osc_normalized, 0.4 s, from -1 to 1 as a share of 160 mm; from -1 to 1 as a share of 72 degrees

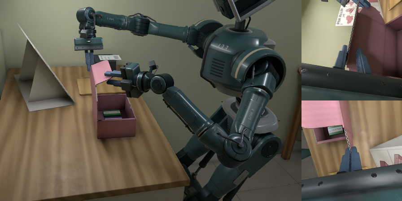R 589 -141 978, -3 34 -94, 100 0 -3, 2. L 546 72 1022, 68 -71 -17, -25 -1 -97, 22. Base. Camera 728 1129 1464, -27 -86 -44, -96 27 7

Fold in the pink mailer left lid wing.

[0.000, 0.001, -0.003, 0.000, 0.004, 0.000, 0.99, 0.063, 0.409, 0.057, 0.056, 0.305, 0.030, 0.51, 0.000, 0.000, 0.000]
